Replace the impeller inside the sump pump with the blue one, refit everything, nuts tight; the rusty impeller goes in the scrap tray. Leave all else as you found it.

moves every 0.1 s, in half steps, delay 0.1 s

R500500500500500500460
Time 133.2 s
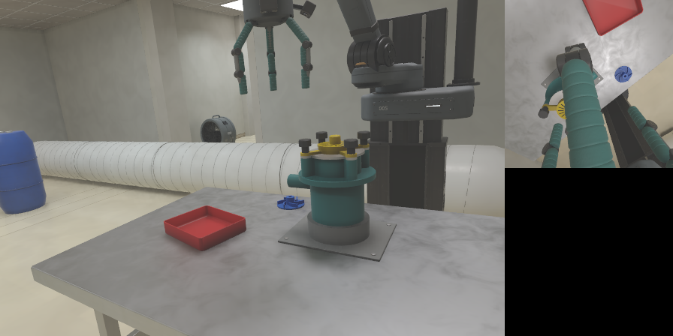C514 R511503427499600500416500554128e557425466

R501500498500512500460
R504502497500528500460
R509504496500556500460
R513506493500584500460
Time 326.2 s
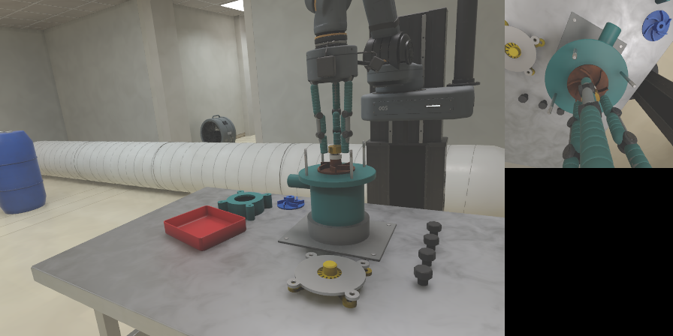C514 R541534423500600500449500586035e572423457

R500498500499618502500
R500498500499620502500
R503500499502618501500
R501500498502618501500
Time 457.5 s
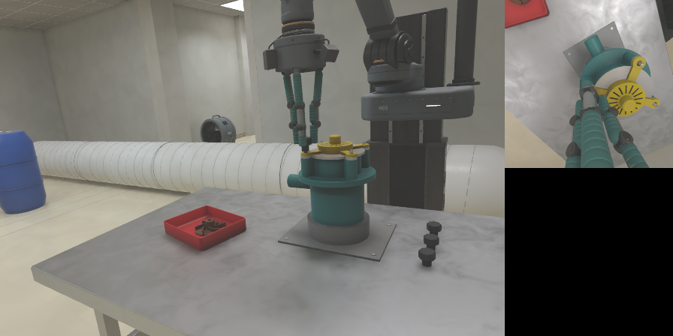C514 R525528419500600500543501590025e564427454

R503502499501616498500
R503502499501614498500
R503502499501614498500
R503502499501614498500
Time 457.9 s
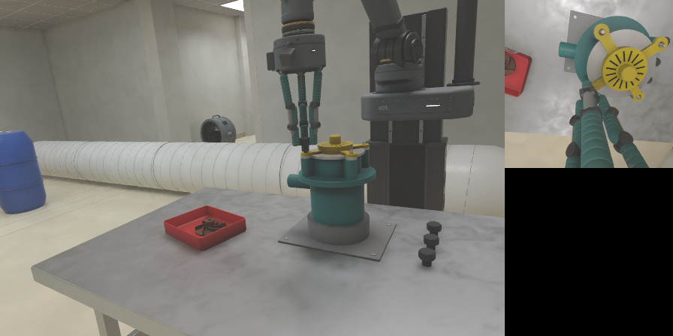C514 R525528419500600500597501526025e566428453

R503502499501612498500
R503502499501592498500
R503502499501568498500
R501502498501536498500
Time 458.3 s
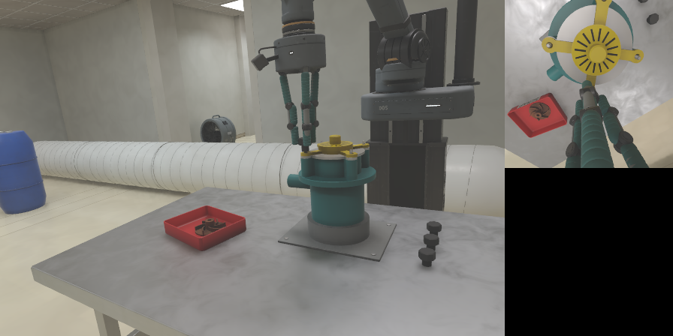C514 R525528419500600500586500449025e567429451

R501502498501512498500
hold
hold
R501502498501492498510
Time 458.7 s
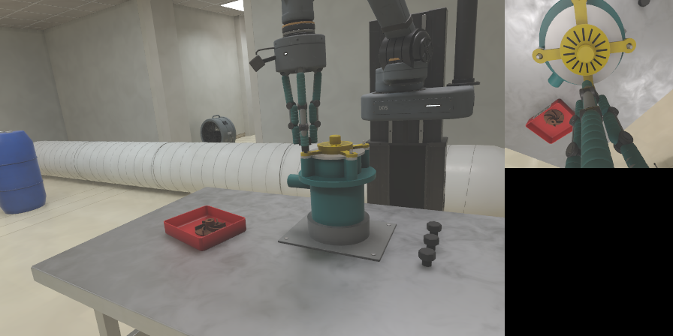C514 R525528419500600500577500436025e568429451

R501502498501478498508
R500502500500440500500
R499500502500404500500
R499500502498386499500
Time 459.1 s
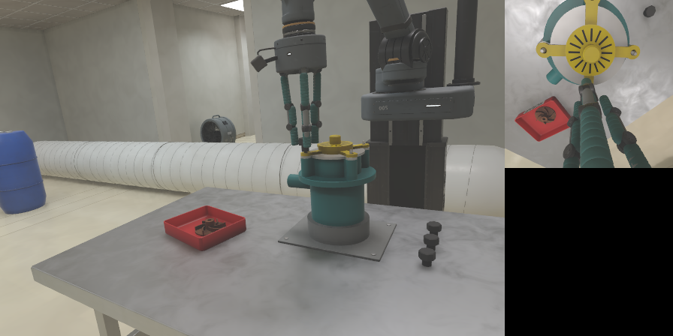C514 R525529419500600500589500454033e567429451

R500500500498382499500
R500500500500380500500
R500500500500382500500
R499500502498382499500
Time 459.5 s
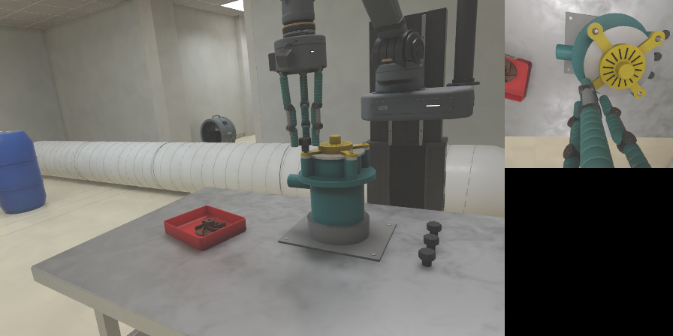C514 R525529419500600500592500539033e566428452

R499500502499382497500
R500498500500382500500
R498498499500382500500
R500500500498382499500
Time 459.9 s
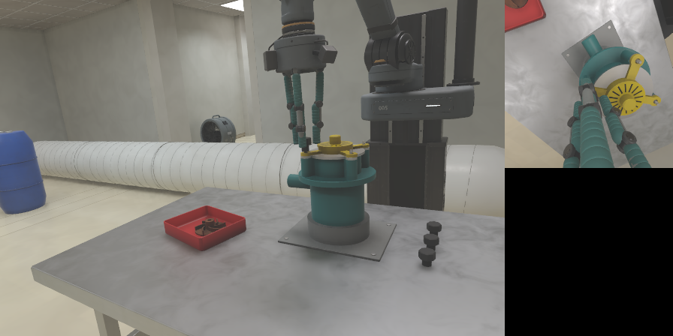C514 R525528419500600500527500596033e564427454

R500502500499382497500
R500500500501382498500
R500500500500382500500
R500500500498382499500
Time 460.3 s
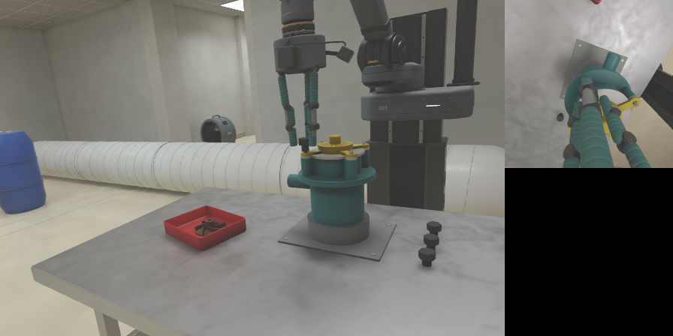C514 R525528419500600500441500581033e562427456

R500500500499382497500
R498500499498382499500
R500500500498382499500
R502498501500382500500
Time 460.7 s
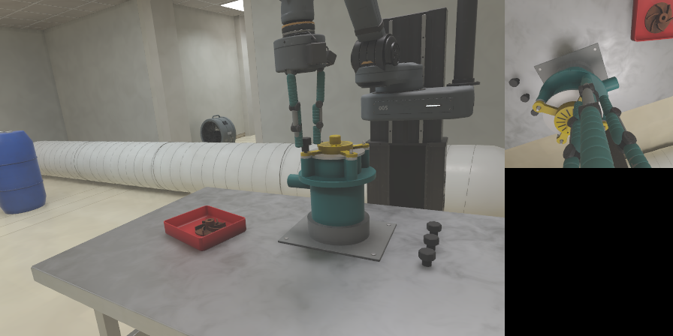C514 R525528419500600500400500504033e560427458

R500498500500380500500
R500500500501380498500
R500502500501382498500
R498502499498384499500
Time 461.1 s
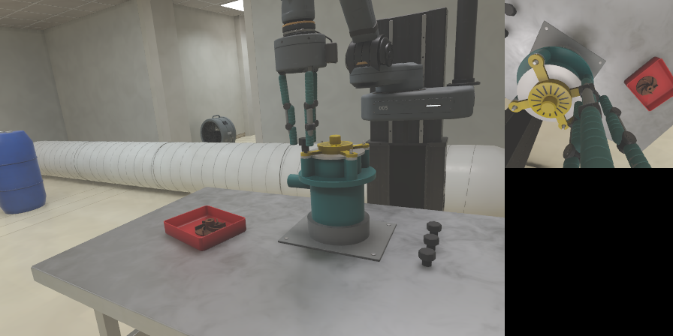C514 R525528419500600500435500424033e558427460

R498500499498392499500
R500498500500432500500
R500500500500476500500
R500500500
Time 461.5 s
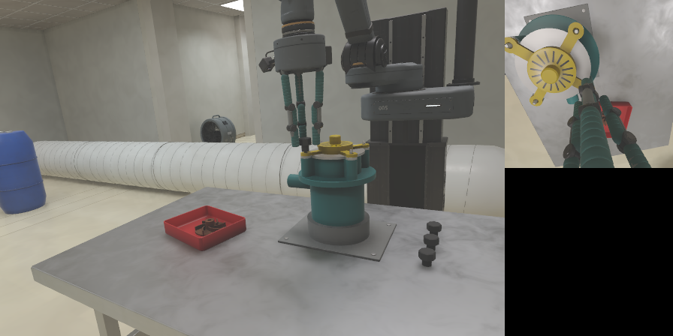C514 R525528419500600500502500400033e556427461

hold
R500500500500502500483
R500500500500508500500
R500500500500520500500
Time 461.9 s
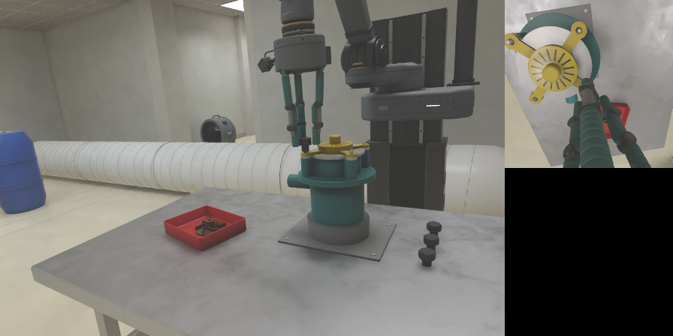C514 R525528419500600500503500400033e556427461

R500500500500558500500
R500500500500596500500
R500500500500614500500
R500500500502618501500
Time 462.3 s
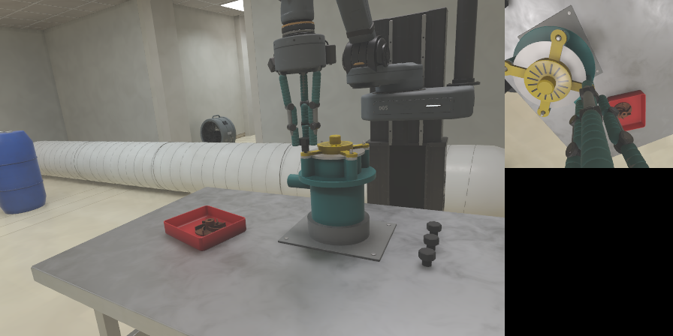C514 R525528419500600500462500407026e557427460

R500500500502618501500
R502500501502618501500
R502500501502616501500
R502500501502616501500
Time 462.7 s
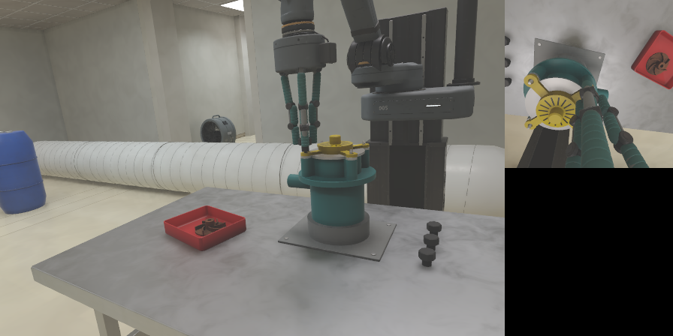C514 R525528419500600500404500471025e559427459

R502500501502618501500
R502500501502618501500
R502500501502618501500
R502500501501616498500
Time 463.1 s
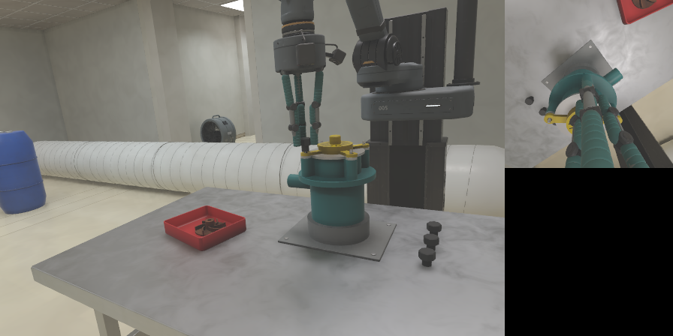C514 R525528419500600500417500556025e561426457

R502500501501616498500
R502500501502618501500
R503500499503618499500
R503500499503618499500
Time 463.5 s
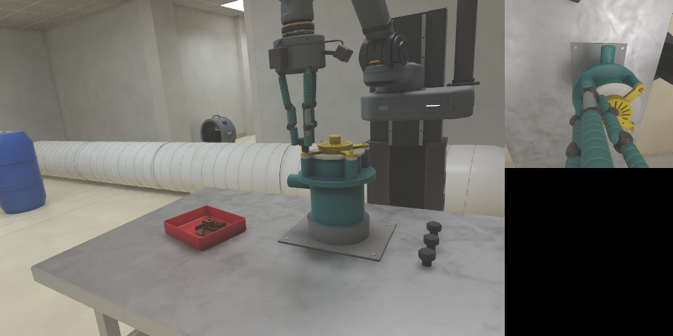C514 R525528419500600499491500600025e563427455

R503500499502618501500
R503500499500618500500
R503500499502616501500
R503500499503616499500
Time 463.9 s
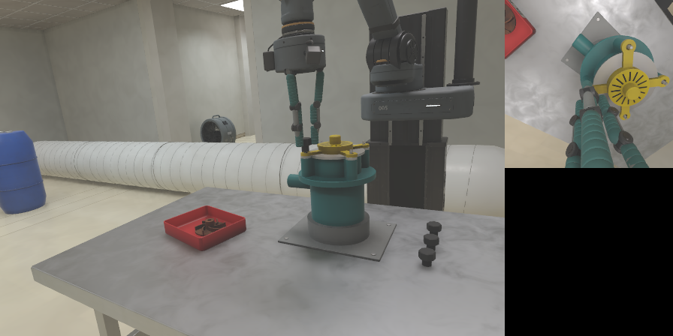C514 R525528419500600499572501569025e565427454

R503500499501618498500
R503500499502614501500
R503500499503596499500
R501500498501570498500
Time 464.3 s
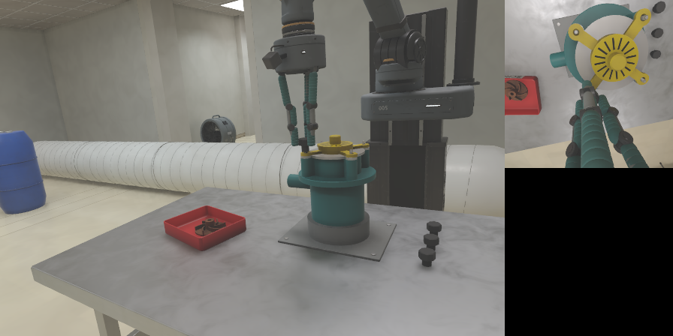C514 R525528419499600500599500489025e567428452

R501500498500538500500
R501500498500514500500
hold
hold
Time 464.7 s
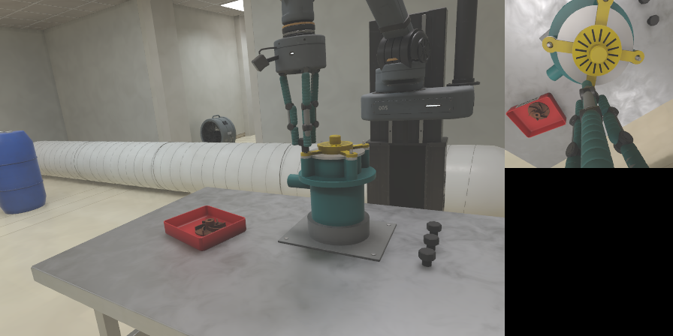C514 R525528419500600500590500456025e567429451

R500500500501492498510
R500500500501478498508
R500500500500442500500
R500500500500402500500
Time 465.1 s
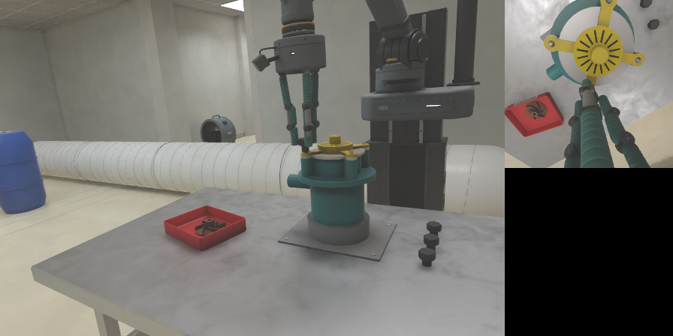C514 R525528419500600500593500463033e567429451

R500500500500386500500
R499500502498382499500
R499500502498380499500
R498500499498382499500
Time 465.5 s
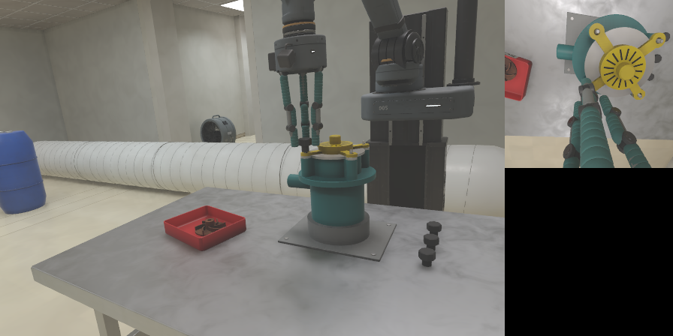C514 R525528419500600500591500541033e565428453

R500500500500382500500
R500500500500382500500
R500500500498380499500
R500500500499380497500
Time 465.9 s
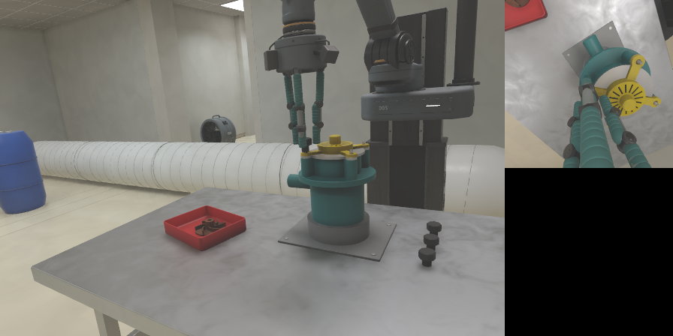C514 R525528419499600500525500597033e564427454

R499500502501382498500
R500500500500384500500
R500500500498382499500
R500500500499382497500
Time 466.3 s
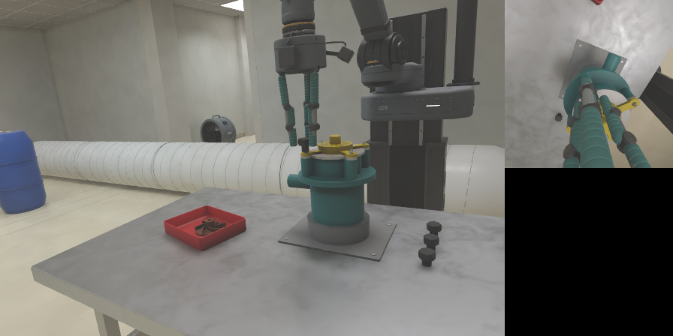C514 R525528419499600500439499579033e562427456

R498500499499382497500
R498500499498382499500
R500500500500382500500
R502500501500382500500
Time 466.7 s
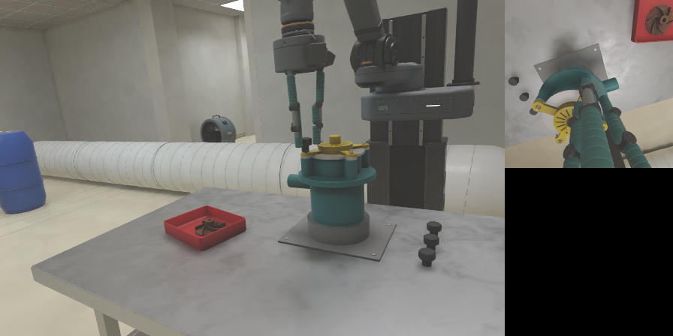C514 R525528419500600500400500502033e559427458

R500500500498382499500
R499502502499382497500
R499500502500382500500
R500500500500384500500
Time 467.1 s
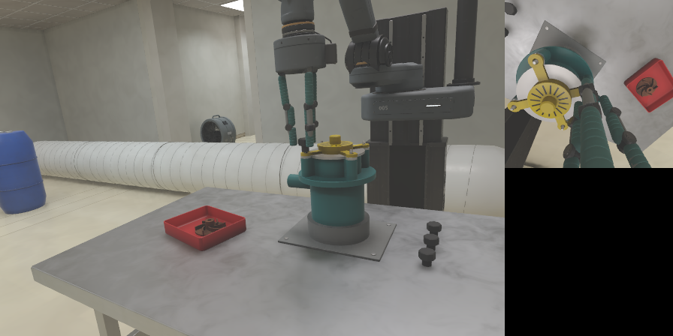C514 R525528419500600500436500423033e557427460

R501500498500402500500
R500500500500426500500
R500500500498460499500
hold
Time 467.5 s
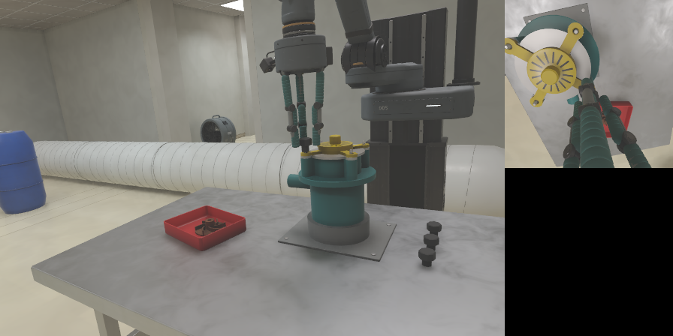C514 R525529419500600500504500400033e556427461

R500500500500498500500
hold
R500500500500502500483
R500500500500508500500
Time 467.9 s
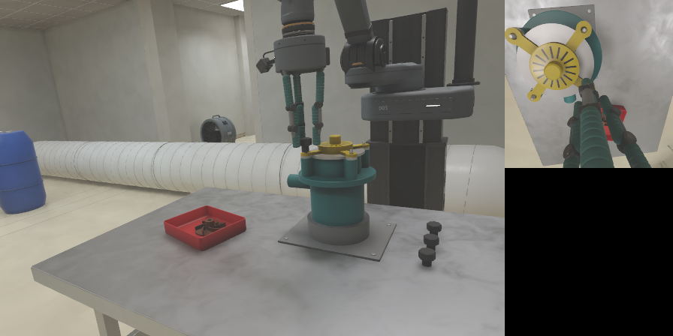C514 R525529419500600500510500401033e556427461

R500500500500520500500
R502500501500558500500
R502500501500596500500
R502500501503616499500
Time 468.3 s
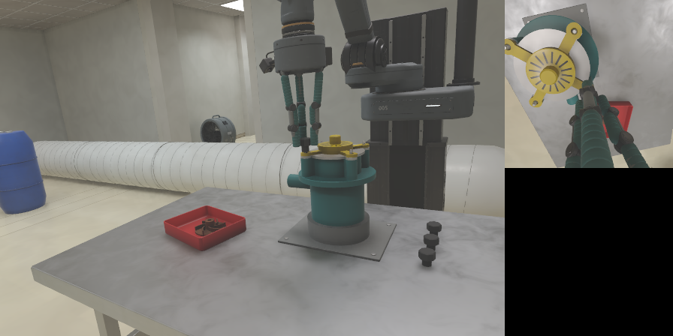C514 R525529419500600500489500401026e557427461

R502500501503618499500
R502500501500618500500
R502500501500616500500
R502500501500616500500
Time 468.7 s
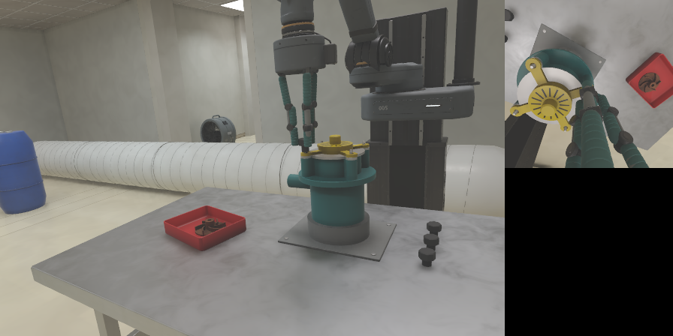C514 R525529419500600500416500446025e558427459

R502500501502618501500
R502500501502618501500
R502500501502618501500
R500500500500616500500
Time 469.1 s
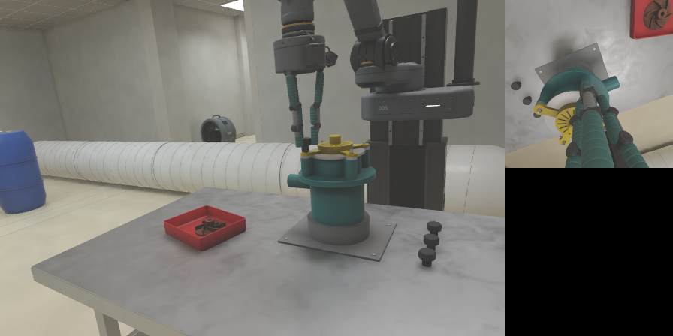C514 R525529419500600500405500531025e560426458

R500500500502616501500
R500500500503618499500
R500500500500618500500
R500500500502616501500
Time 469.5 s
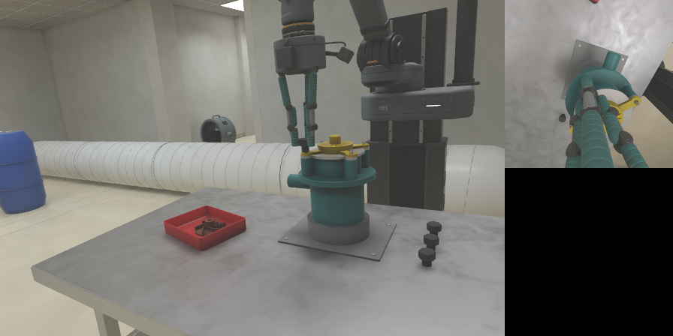C514 R525529419500600500464500593025e562427456

R500500500502618501500
R500500500502618501500
R500500500502618501500
R500500500502618501500
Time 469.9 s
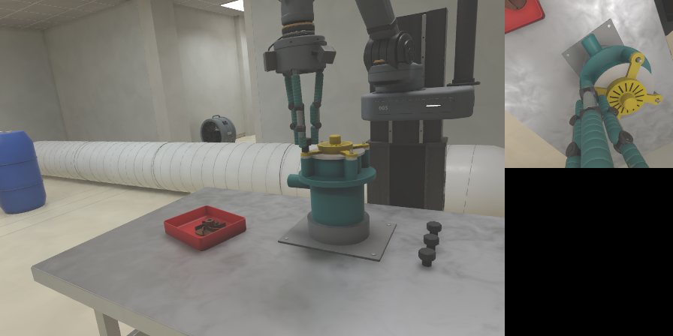C514 R525529419500600500549500587025e564427454

R500500500502616501500
R502500501503616499500
R502500501503614499500
R502500501503596499500
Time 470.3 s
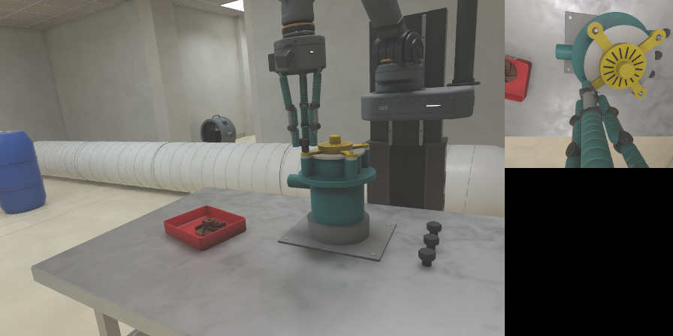C514 R525529419500600499599500517025e566428452

R502500501503572499500
R502500501503538499500
R502500501501512498500
hold
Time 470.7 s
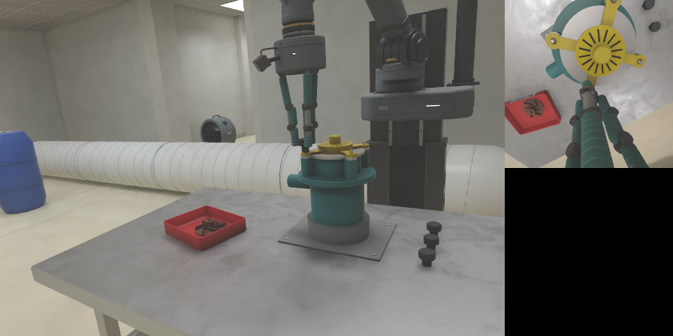C514 R525529419500600499593500463025e567429452

hold
R502500501501492498510
R502500501501478498508
R502500501500442500500
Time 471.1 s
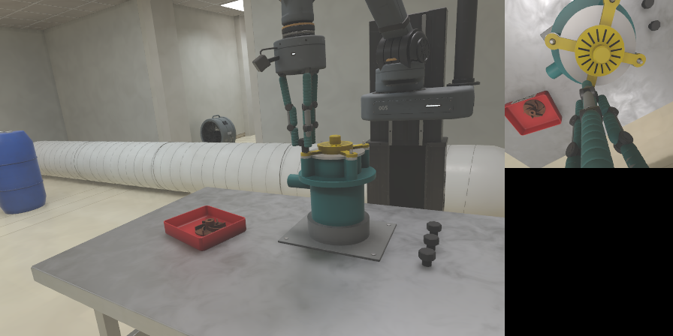C514 R525529419500600500593500464026e567429452

R500500500500404500500
R497500501500386500500
R497500501500382500500
R500500500498382499500
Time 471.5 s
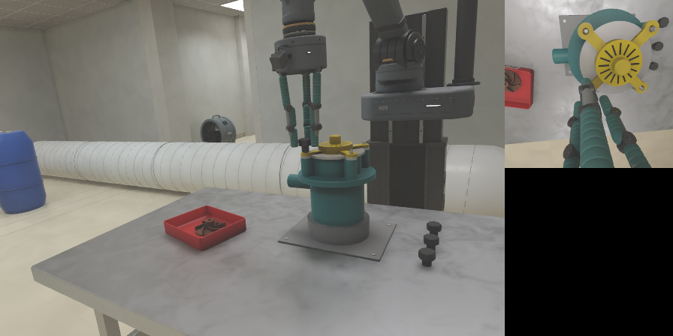C514 R525529419500600500597500526033e566428452

R500500500499384497500
R500500500498384499500
R498500499498384499500
R500500500500382500500
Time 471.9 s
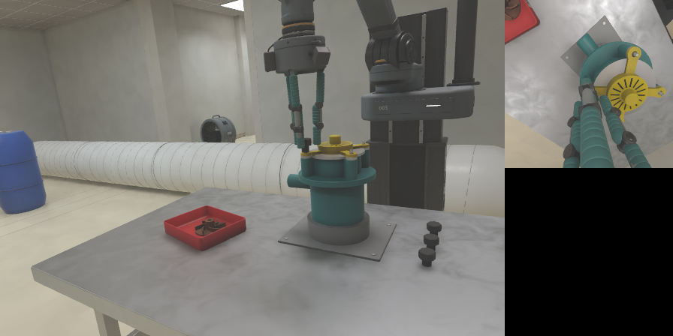C514 R525529419500600500541500591033e564427454

R500500500500382500500
R500500500498384499500
R500500500499384497500
R499500502501384498500
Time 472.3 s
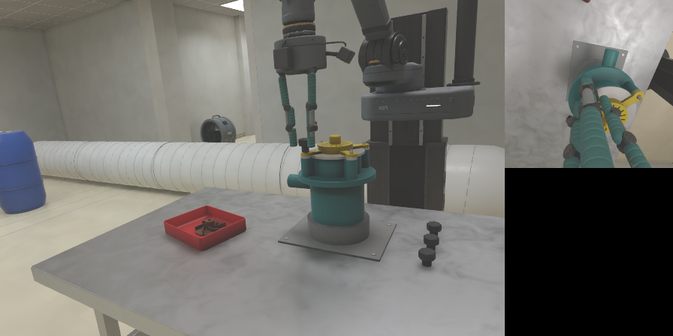C514 R525529419500600500454500589033e562427456

R500500500500382500500
R500500500498382499500
R500500500498384499500
R498500499498384499500
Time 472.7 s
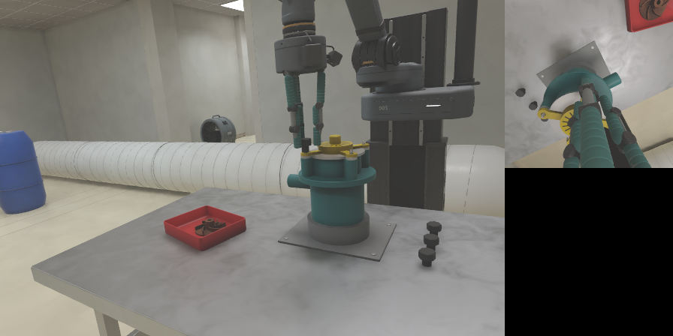C514 R525529419500600500402500521033e560427457

R500500500501382498500
R500500500501382498500
R500500500498382499500
R499500502498384499500
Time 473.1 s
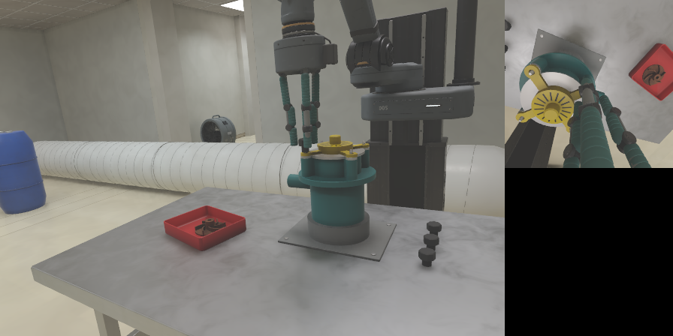C514 R525529419500600500422500437033e558427459

R499500502500388500500
R500500500500404500500
R501500498500430500500
R500500500500462500500
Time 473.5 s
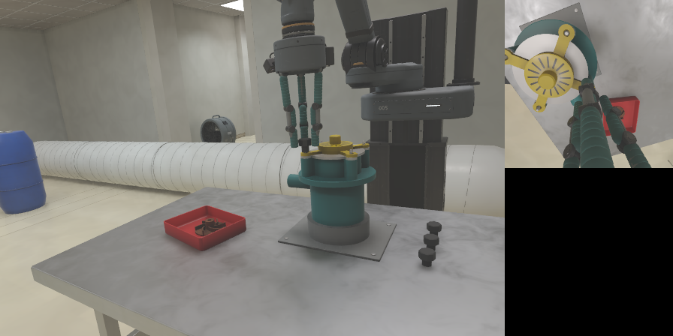C514 R525529419500600500493500400033e556427461

hold
hold
R501500498500500500500
hold
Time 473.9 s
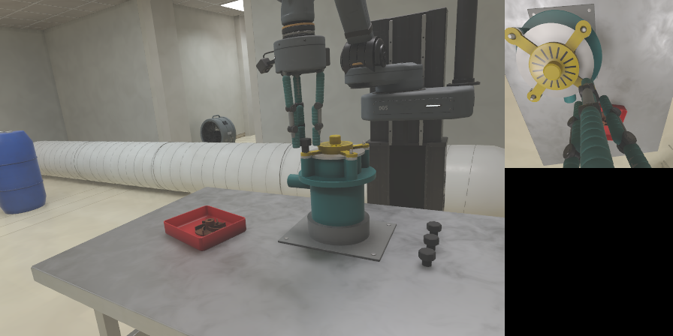C514 R525529419500600500510500400033e556428461

R500500500500502500483
R500500500500508500500
R500500500500520500500
R500500500500558500500
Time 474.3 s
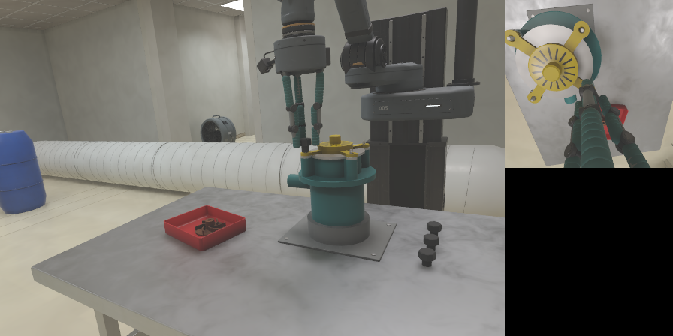C514 R525529419500600500505500400027e556428461

R500500500500596500500
R500500500500614500500
R500500500500616500500
R500500500500618500500
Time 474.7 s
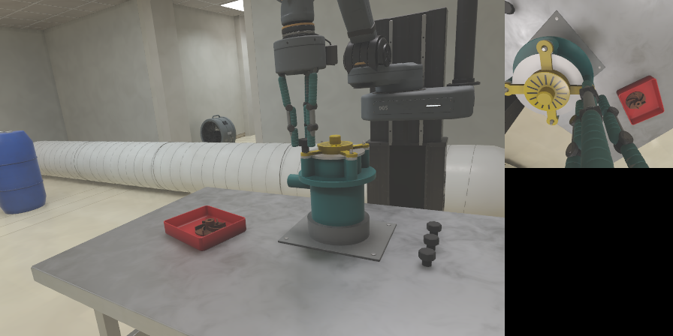C514 R525529419500600500439500421025e557427460

R500500500502618501500
R500500500502618501500
R500500500502616501500
R500500500502618501500
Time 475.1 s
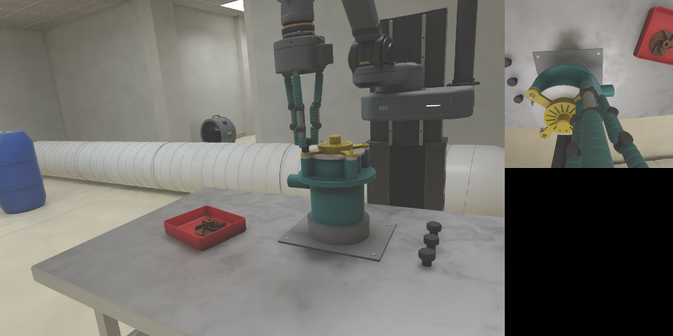C514 R525529419500600500400500498025e559427458

R500500500502616501500
R500500500502616501500
R502500501502618501500
R502500501502618501500
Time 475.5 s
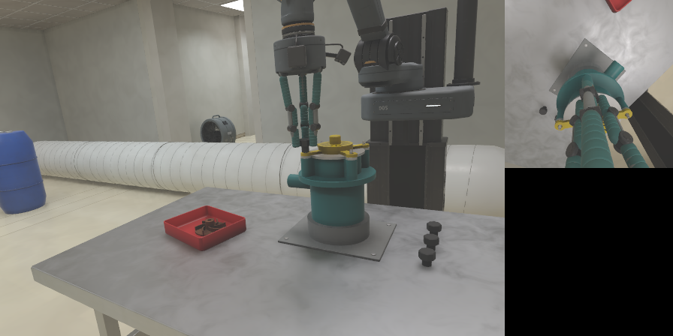C514 R525529419500600500435500576025e561427457

R502500501502616501500
R502500501502618501500
R502500501503618499500
R502500501503616499500
